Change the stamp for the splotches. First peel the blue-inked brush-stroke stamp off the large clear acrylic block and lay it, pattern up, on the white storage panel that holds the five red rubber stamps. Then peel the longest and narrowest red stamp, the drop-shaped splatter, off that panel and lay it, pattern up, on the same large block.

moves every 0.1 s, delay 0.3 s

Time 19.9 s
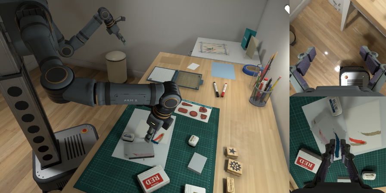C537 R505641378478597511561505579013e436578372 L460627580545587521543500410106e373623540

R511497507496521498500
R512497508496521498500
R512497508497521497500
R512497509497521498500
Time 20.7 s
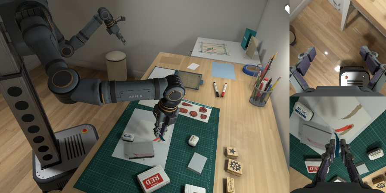C537 R515640383489599510593507535013e440583377 L460627580545587521543500410106e373623540

R513498512498521498500
R513498512498521498500
R513498513498521498500
R513498513499521497500
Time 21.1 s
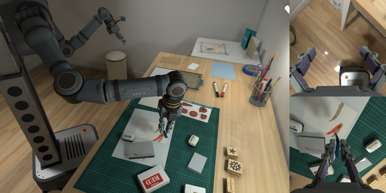C537 R520639387495599509600505508013e442585380 L460627580545587521543500410106e373623540

R513498514499521497500
R513498514499521497500
R513498515499521497500
R514498516500522497500
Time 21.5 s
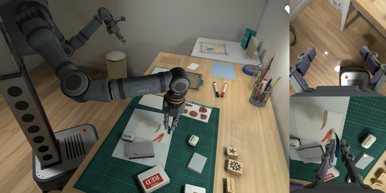C537 R525639392499600508598502481013e445588385 L460627580545587521543500410106e373623540

R514499517500522497500
R514499517500521497500
R514499517500521497500
R514499518501521497500
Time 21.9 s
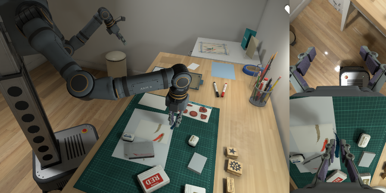C537 R531639397505600507589499454013e448591390 L460627580545587521543500410106e373623540

R514499519501521497500
R514499519501521497500
R514499520501521497500
R515499520502521496500
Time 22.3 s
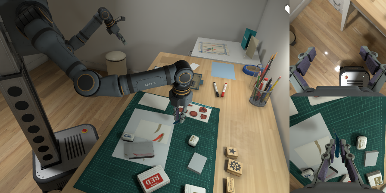C537 R537639404509599505573497432013e451593397 L460627580545587521543500410106e373623539

R515500521502521496500
R514500521502521496500
R514500522502521496500
R514500523503521496500
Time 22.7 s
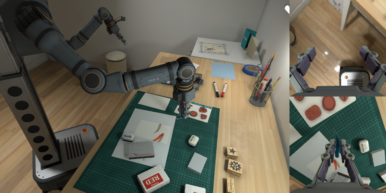C537 R543640411514599504551496414013e454594404 L460627580545587521543500410106e373623539

R515500524503520495500
R514500524503520495500
R514501524503520495500
R514501525504521495500
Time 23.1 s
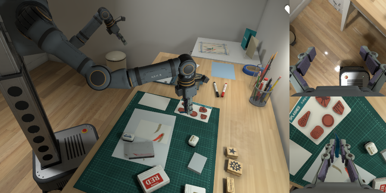C537 R548640419520598503526497403013e457594412 L460627580545587521543500410106e373623539

R514501526505521495500
R514500526505520494500
R514501526505520494500
R514501526505520494500
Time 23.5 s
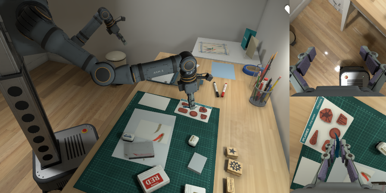C537 R554641428526597501499501400013e459594420 L460627580545587521543500410106e373623539

R513502527505520494500
R512501526505518494500
R510501523505516495500
R505499515504510496500
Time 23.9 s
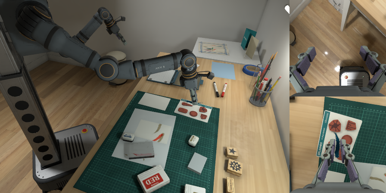C537 R560642438532595500474509404013e461592428 L460627580545586521543500410106e373623539

R501498507
R499499501500501499497
R499499499500500500500
hold
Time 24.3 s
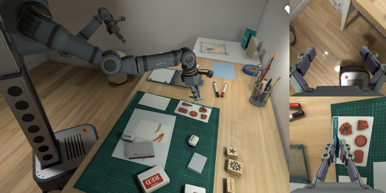C537 R564643445537593499458516411013e462591432 L460627580545587521543500410106e373623539

hold
hold
hold
hold
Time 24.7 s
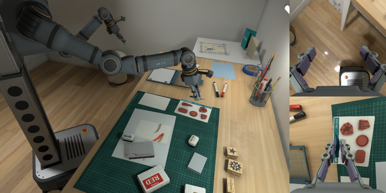C537 R564643445537593499457516411013e462591432 L460627580545587521543500410106e373623539

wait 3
R499508500500499500500
R499516500
R499520500500499500500
R499516501
R498510501500499499500
R498506501
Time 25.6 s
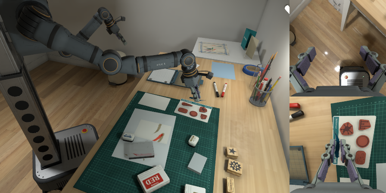C537 R564647445537593499458516411013e462590433 L460627580545586521543500410106e373623539

R498504500
R498502500500500500510
R498500500500500500508
hold
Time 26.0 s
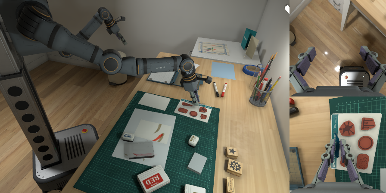C537 R564652445538593499459516410013e462590433 L460627580545587521543500410106e373623539

hold
hold
hold
hold
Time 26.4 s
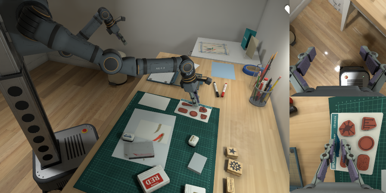C537 R564652445537593499459516410021e462590434 L460627580545587521543500410106e373623539

hold
R499494500
R498489500
R496482501498499501500
R491479502496499502514
R479480503493498503500
R467485504491497504500
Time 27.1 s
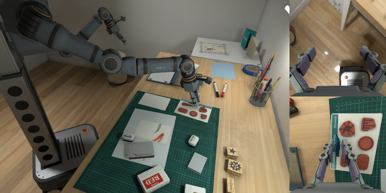C537 R564650445537593499459516410021e462591433 L460627580545587521543500410106e373623539

R463492504491497504500
R469497503493498504500
R481500501495499503500
hold
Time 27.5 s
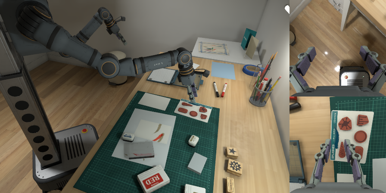C537 R556644446534594492462506408035e456599432 L460627580545587521543500410106e373623539

hold
hold
hold
R498508501
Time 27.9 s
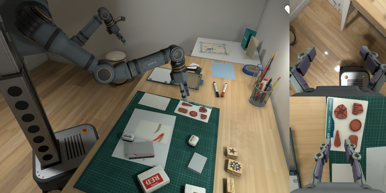C537 R550644447532594487463500407035e454602432 L460627580545587521543500410106e373623539

R499517501
R498521501
R499516500500501500500
R499510500
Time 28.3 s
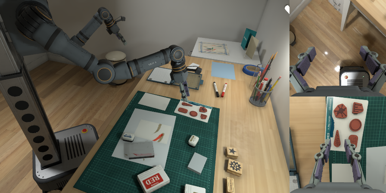C537 R550646447531594487463500407035e454602433 L460627580546586521543500410106e373623539

R499507500
R499504500
R498503500
hold
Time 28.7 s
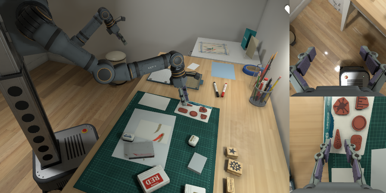C537 R550652447531594487462500407035e454602433 L460627580545587521543500410106e373623539

hold
hold
R499498500500500500485
hold
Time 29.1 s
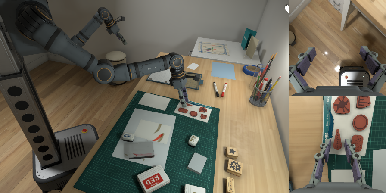C537 R550653447531594487462500407035e453602433 L460627580545587521543500410106e373623539

hold
hold
hold
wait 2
R499499500500500499497
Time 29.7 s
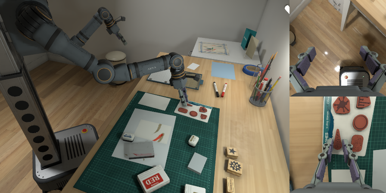C537 R550653447531594487462500407023e453602433 L460627580545587521543500410106e373623539

hold
hold
hold
hold
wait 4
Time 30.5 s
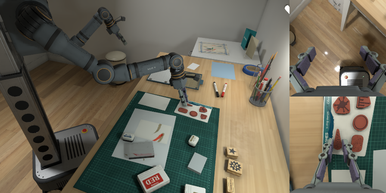C537 R550653447532594487462500407022e453603433 L460627580545587521543500410106e373623539

hold
R499498500501500502500
R500497500503500505500
R501495499504500507500
R501495499504500508500
R501494498504500509500
R501492499504500508500
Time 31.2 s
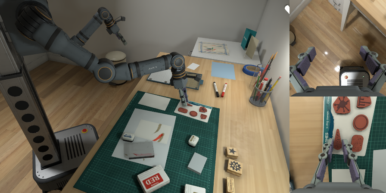C537 R550653447527596490462501407022e456599434 L460627580546586521543500410106e373623539

R500488499503500506500
R498485500
R498483500500500499500
R498484500499500497500
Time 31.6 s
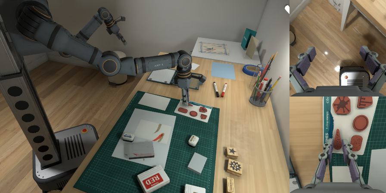C537 R551650447517598494462501407022e461592435 L460627580545587521543500410106e373623539

R498490500
R498495500
hold
hold
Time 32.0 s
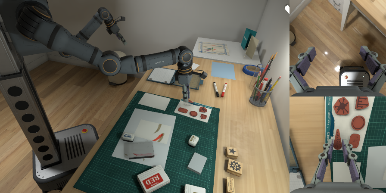C537 R551645447519598494462501407022e461593434 L460627580545587521543500410106e373623539

R494494493499506500500
R489490486499512500500
R484487480498518500500
R482487478498520500500
R481488476498521500500
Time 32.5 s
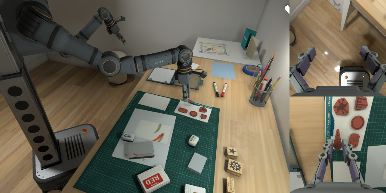C537 R550644445518598492458501409022e460595432 L460627580545587521543500410106e373623539

R481489475498521500500
R481491475498521500500
R481492475498521500500
R480493475498521501500
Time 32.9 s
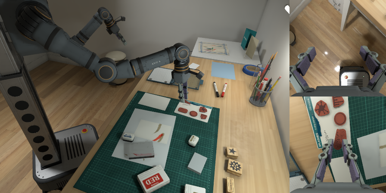C537 R544640437516598486437499422022e456599426 L460627580545587521543500410106e373623539

R480494475498521501500
R480496475498521501500
R480497475498521500500
R480497475498521500500
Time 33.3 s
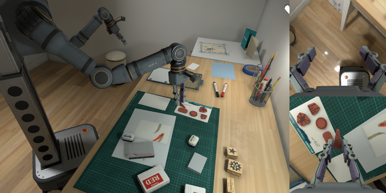C537 R537638428512597480419498442022e453601419 L460627580545587521543500410106e373623539

R480498475498521500500
R480498475498521501500
R480498475498521500500
R480498475498521500500
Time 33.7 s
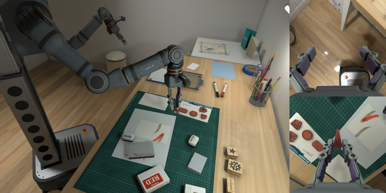C537 R530637418506597475406497466022e450602411 L460627580545587521543500410106e373623540

R480498475498521500500
R480498475499521501500
R480499475499521500500
R480500475499521500500
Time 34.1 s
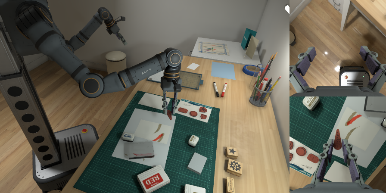C537 R524637409499596472400497492022e447601403 L460627580545587521543500410106e373623540

R480500475498521500500
R480499475498521500500
R480499476498521500500
R480499477498521501500
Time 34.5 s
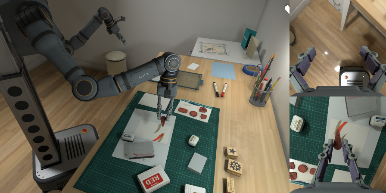C537 R517637400491596472402497520022e444598393 L460627580545587521543500410106e373623540

R480500476498521501500
R480501476498521501500
R480502476498521500500
R481502476499521500500
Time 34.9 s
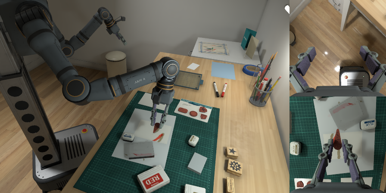C537 R510637391484595473411498545022e440593384 L460627580545587521543500410106e373623540

R481503477499520500500
R482503478498519500500
R484503481498517500500
R489501488499511500500
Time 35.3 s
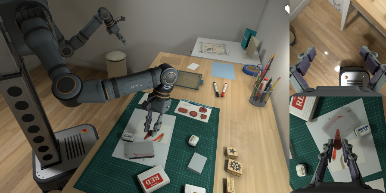C537 R503639381476594476427499568022e436585376 L460627580546587521543500410106e373623540

hold
hold
hold
hold
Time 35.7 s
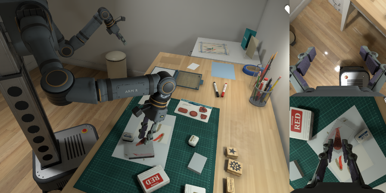C537 R498640375472594480441500580022e434579371 L460627580545586521543500410106e373623540

hold
hold
R497498500
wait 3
R498508500
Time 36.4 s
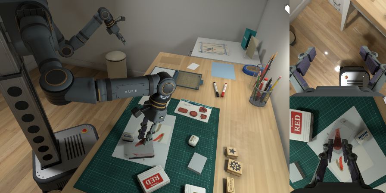C537 R498640375472594480440500580022e434578371 L460627580545587521543500410106e373623540

R498517500
R498521501
R498517501
R498511501
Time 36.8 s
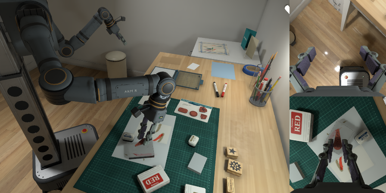C537 R498642375472594480441500580022e434581372 L460627580545587521543500410106e373623540

R498507501
R499504500
R499502500500500499521
hold
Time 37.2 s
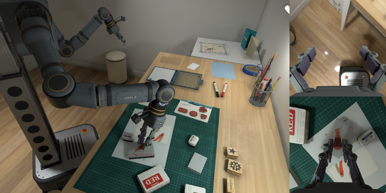C537 R498648375472594480441499580022e434585374 L460627580545587521543500410106e373623540

hold
hold
hold
hold
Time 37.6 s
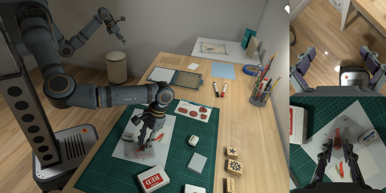C537 R498649375472594480441500580036e434585374 L460627580545587521543500410106e373623540

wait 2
R499494500
R499488500
R498478500
R498468501500500500540
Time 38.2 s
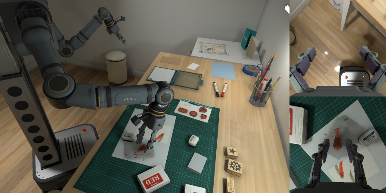C537 R498649375472594480441500580043e434585374 L460627580545587521543500410106e373623540

R498456500500500500540
R498449500500500500540
R498453500500500500540
R498463500500500500540
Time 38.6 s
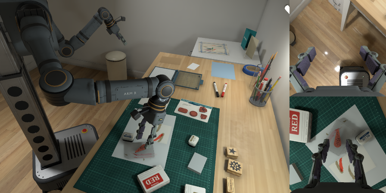C537 R498639375473594480440500580043e434576370 L460627580545587521543500410106e373623540

R498478500501500501540
R497490500501500501533
hold
hold
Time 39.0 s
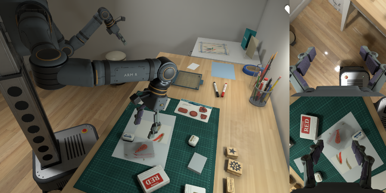C537 R498625375473594479440501580086e435560367 L460627580545586521543500410106e373623540

R497498500
hold
hold
hold
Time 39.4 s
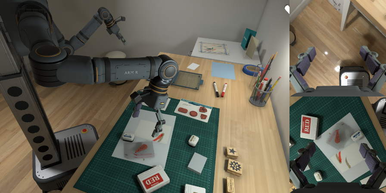C537 R498625375472594480440499580106e436559367 L460627580545587521543500410106e373623540

hold
hold
hold
hold
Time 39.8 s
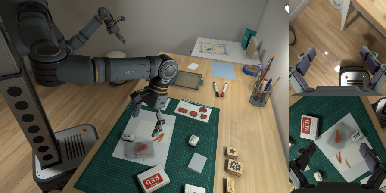C537 R498624375472594480440499580106e436559367 L460627580545587521543500410106e373623540

hold
hold
hold
hold
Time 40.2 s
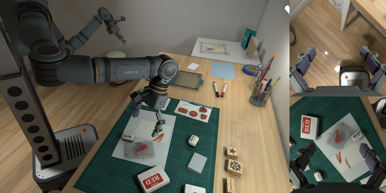C537 R498624375472594480440499580106e436559367 L460627580545587521543500410106e373623540

done
